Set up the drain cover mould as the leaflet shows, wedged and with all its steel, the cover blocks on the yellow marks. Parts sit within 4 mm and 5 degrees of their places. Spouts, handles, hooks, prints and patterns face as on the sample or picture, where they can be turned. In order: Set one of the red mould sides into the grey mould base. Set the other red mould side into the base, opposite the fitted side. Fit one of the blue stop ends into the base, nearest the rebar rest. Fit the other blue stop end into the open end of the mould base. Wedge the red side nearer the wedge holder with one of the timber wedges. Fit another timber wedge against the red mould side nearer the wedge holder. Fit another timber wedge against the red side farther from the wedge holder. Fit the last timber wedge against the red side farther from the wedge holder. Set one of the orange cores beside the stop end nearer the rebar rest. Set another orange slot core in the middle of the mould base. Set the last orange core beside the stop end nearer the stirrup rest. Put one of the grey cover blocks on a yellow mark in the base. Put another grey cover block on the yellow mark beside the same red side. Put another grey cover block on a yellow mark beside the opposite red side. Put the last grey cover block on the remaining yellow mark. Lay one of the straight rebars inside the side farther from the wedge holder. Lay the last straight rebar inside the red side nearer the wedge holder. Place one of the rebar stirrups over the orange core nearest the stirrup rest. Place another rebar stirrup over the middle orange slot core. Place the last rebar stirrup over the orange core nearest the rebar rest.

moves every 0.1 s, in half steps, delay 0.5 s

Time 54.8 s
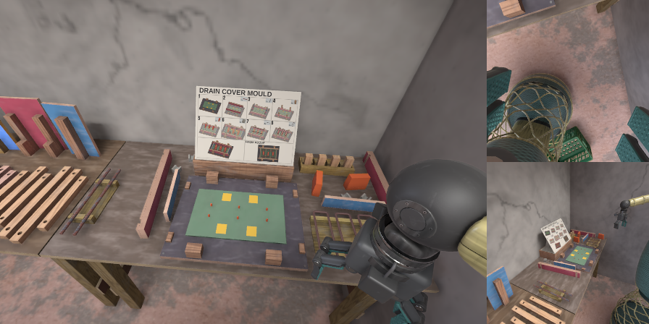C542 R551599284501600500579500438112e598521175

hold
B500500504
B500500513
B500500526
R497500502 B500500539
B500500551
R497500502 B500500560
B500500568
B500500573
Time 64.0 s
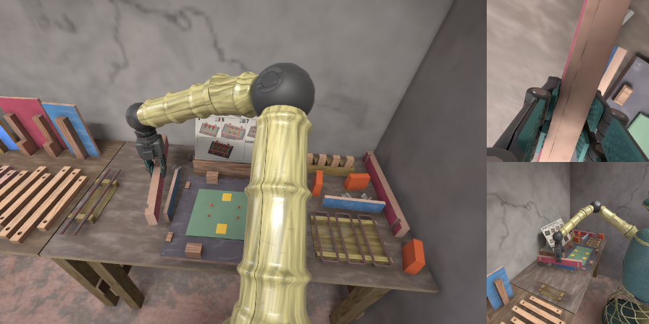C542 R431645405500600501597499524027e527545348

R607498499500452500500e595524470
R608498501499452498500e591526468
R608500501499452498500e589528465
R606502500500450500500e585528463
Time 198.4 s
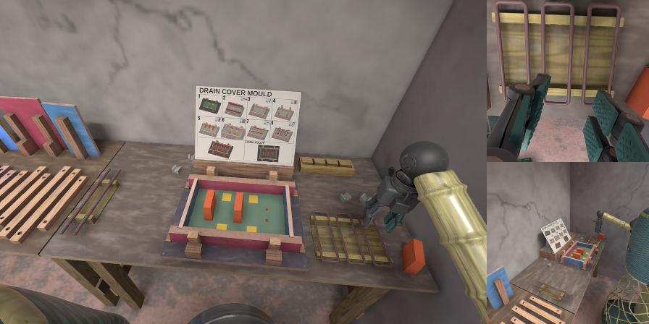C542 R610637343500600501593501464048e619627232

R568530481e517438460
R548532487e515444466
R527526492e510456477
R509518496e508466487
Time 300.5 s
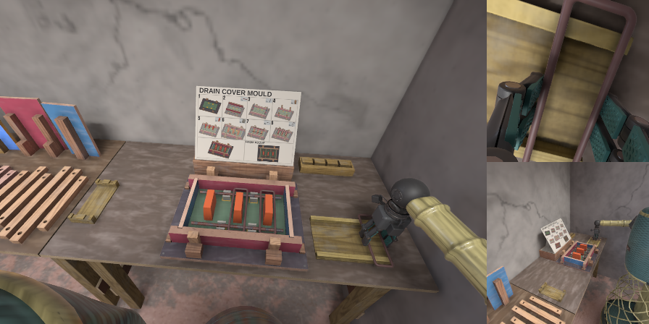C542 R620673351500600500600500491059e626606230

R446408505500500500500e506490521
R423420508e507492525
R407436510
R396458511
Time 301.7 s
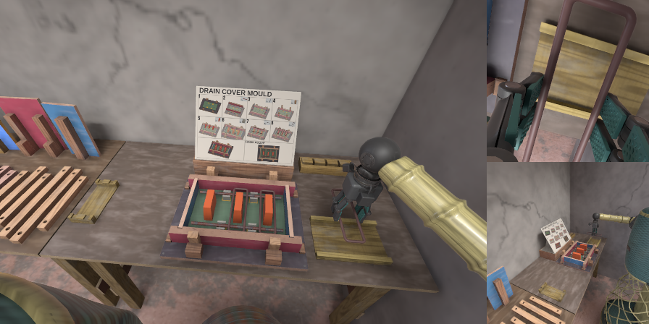C542 R578641355501600501600499491059e630599246

R394502515
R388498517
R385498517500500500500
R386498518
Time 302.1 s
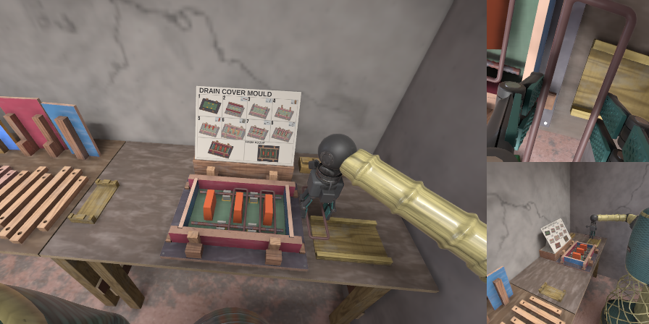C542 R554641358501600501600499491059e631590262

R386498521
R387498526
R391500528
R394500532
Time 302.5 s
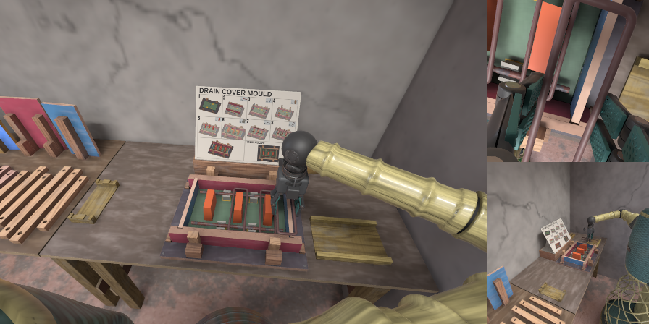C542 R531642361501600501600499491059e627576286

R393500538e418450614
R393502541
R394510542
R409528539
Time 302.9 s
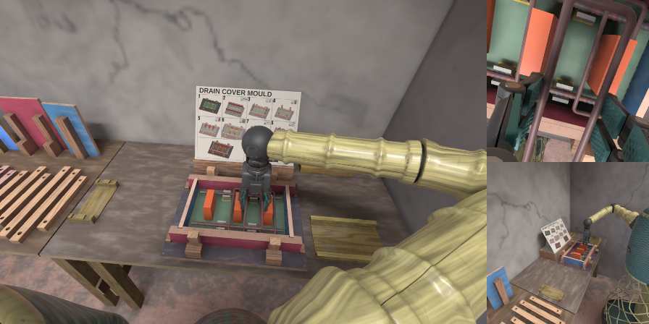C542 R510642366501600501600499491059e615560314

R429546531
R456554521e449516549
R476552511e470520530
R491538504e488516514
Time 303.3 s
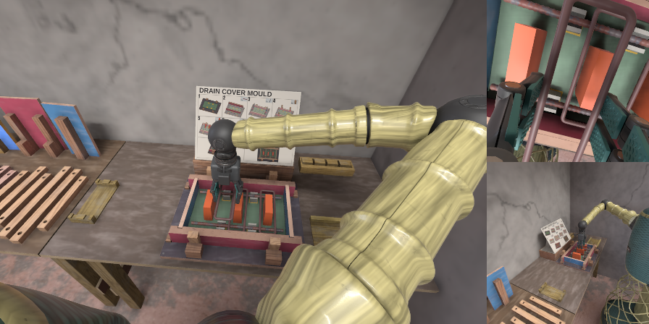C542 R486643375501600500600499491059e597549338

R497524502e493512508
R497510500
hold
hold
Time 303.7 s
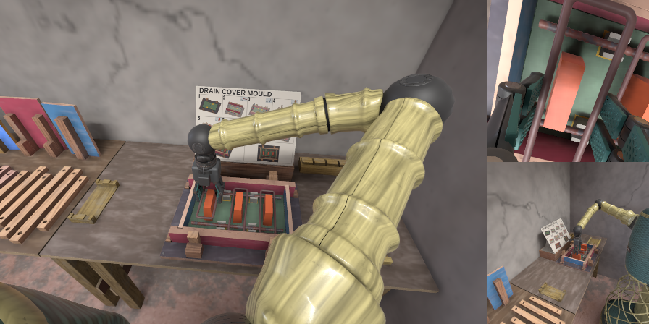C542 R477654379500600500600500491059e585551349

hold
hold
R500500500
R503500500
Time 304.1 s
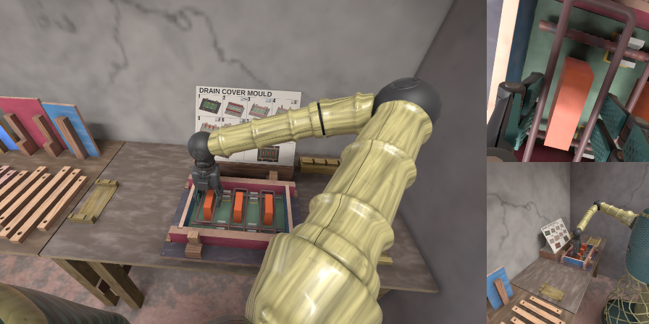C542 R477657379500600501600500491059e584552350

R504500499
R502500499
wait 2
R496506498
R494514495
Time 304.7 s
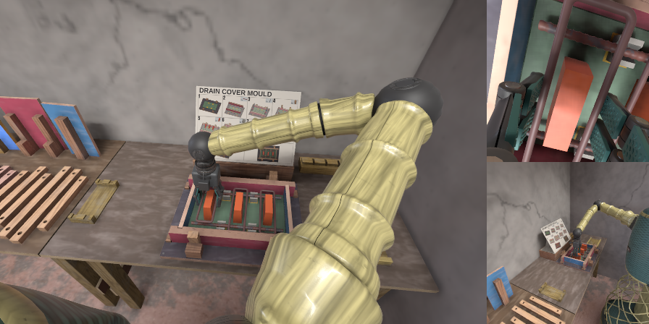C542 R477657379500600501600500491059e584552350

R496516495
R498516497
R499524498
R499534498
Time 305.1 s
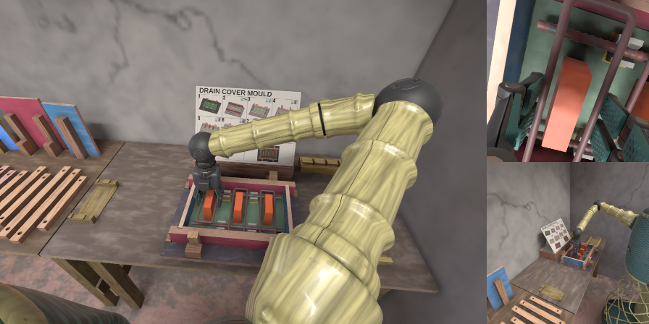C542 R477658379500600501600500491059e584552350

R500528500e496518505
R500516500500500500510
R500504500500500500509
R499500498
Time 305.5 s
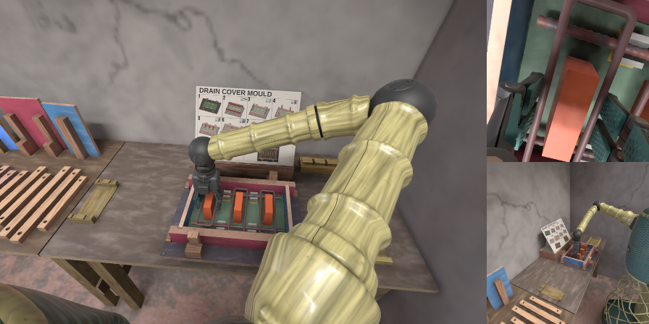C542 R477662379500600501600500491059e582554352

hold
hold
hold
R500488500
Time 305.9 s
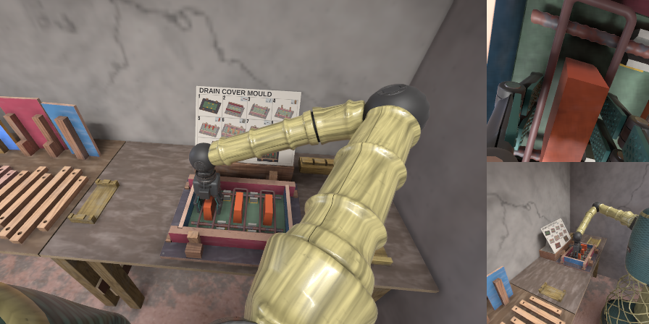C542 R477666379500600500600500491068e582556353

R500472500
R499446498
R500424497500500500540e516472481
R507410492500500500540e530472470
R520404483500500500540e539470458
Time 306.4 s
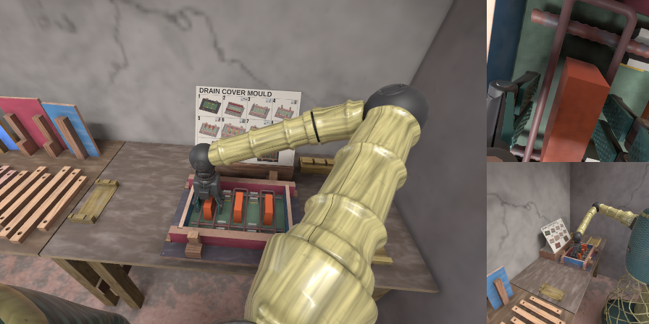C542 R477666379500600501600500491068e582556353

R536404468500500500533e551472444
R547410457e562482433
R555420451e567496427
R561432449e568508421
